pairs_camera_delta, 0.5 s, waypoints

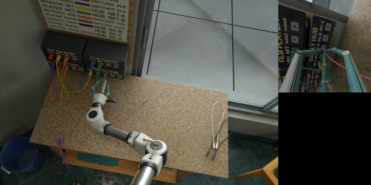R -210 -76 1397, 5 -72 69, -42 61 67, 6, tips 0 -13 199, 7 4 198, -7 4 199. Base. Camera 1419, 8 -44 -89

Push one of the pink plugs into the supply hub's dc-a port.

position x=+5 y=-12 z=+3 rotation rx=+0.2 ry=+0.2 rz=-0.1 grip=-6 thumb thumb_x=+0 thumb_y=-2 thumb_z=+0 index index_x=-11 index_y=-3 index_z=-3 middle middle_x=+12 middle_y=-4 middle_z=-4 | base forward=+0 left=-1 turn_left=+0.0
